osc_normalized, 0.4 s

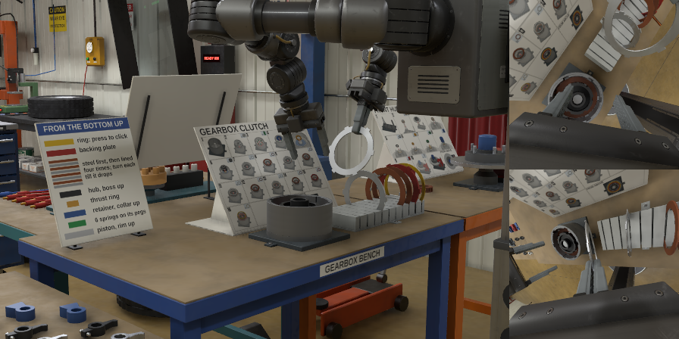R 436 -96 1077, 0 43 -90, 0 -90 -43, 2. L 439 92 1033, -2 -39 -92, -92 -35 17, 74. Camera -720 1420 1268, 71 -69 -16, -70 -71 0

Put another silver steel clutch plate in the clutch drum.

[0.002, 0.274, -0.035, 0.429, 0.002, 0.005, 1.00, 0.003, -0.075, 0.157, -0.151, 0.042, 0.148, -0.34]
